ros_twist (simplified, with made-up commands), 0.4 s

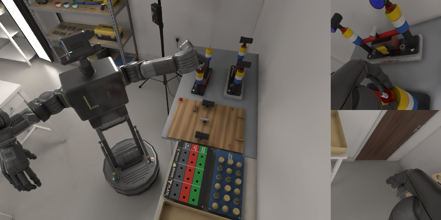R 380 -306 450, 0 0 -100, 100 0 0, 96, tips 15 -12 123, 21 106 124, 4 106 125, -13 107 122, -28 104 102. L 26 672 228, 0 0 -100, -16 -99 0, 24, tips 17 -28 124, 23 -67 125, 7 -68 125, -10 -42 56, -22 -42 51. Base. Camera 848 20 1126, -56 25 -79, 46 89 -5

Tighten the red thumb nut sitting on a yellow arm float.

right_twist: {linear: {x: 0.002, y: -0.001, z: -0.001}, angular: {x: 0.00, y: 0.00, z: 0.00}}
right_gripper: {position: 0.096}
right_thumb: {thumb_x: 0.000, thumb_y: 0.000, thumb_z: 0.000}
right_index: {index_x: 0.000, index_y: 0.000, index_z: 0.000}
right_middle: {middle_x: 0.000, middle_y: 0.000, middle_z: 0.000}
right_ring: {ring_x: 0.000, ring_y: 0.000, ring_z: 0.000}
right_little: {little_x: 0.000, little_y: 0.000, little_z: 0.000}
left_twist: {linear: {x: 0.003, y: 0.000, z: 0.000}, angular: {x: -0.01, y: -0.01, z: 1.50}}
left_gripper: {position: 0.024}
left_thumb: {thumb_x: -0.002, thumb_y: 0.001, thumb_z: 0.000}
left_index: {index_x: 0.000, index_y: 0.000, index_z: 0.000}
left_middle: {middle_x: 0.000, middle_y: 0.000, middle_z: 0.000}
left_ring: {ring_x: 0.000, ring_y: 0.000, ring_z: 0.000}
left_little: {little_x: 0.000, little_y: 0.000, little_z: 0.000}
cmd_vel: {linear: {x: 0.000, y: 0.000}, angular: {z: 0.000}}
